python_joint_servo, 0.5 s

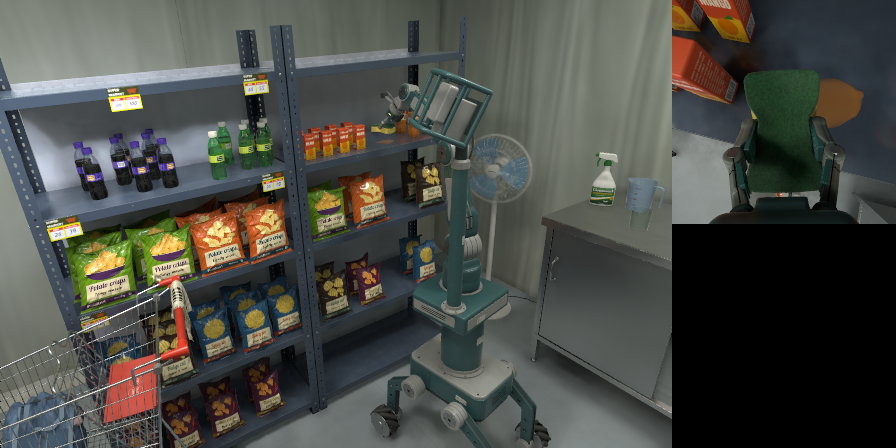R joints 17 8 58 17 75 158, 535 -98 1398, 67 8 -74, 12 -99 0, 42. Base. Camera -872 1311 1782, 72 -57 -39, -64 -77 -6
arm.servo_j([0.295, 0.136, 1.007, 0.289, 1.310, 2.752])
arm.gripper.move(0.042)
base.move(0.000, 0.000, 0.000)

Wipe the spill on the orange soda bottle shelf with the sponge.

arm.servo_j([0.272, 0.295, 0.869, 0.256, 1.318, 2.781])
arm.gripper.move(0.040)
